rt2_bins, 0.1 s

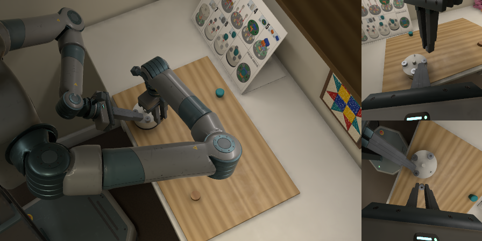R 485 -82 93, 0 0 -100, 99 12 -1, 19. L 433 -24 72, 73 -31 -61, -39 -92 0, 0. Base. Camera 34 -846 1534, 30 42 -86, 79 -61 -2

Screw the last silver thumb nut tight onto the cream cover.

0 130 135 128 128 128 142 229 128 128 128 128 128 128 255 128 128 128
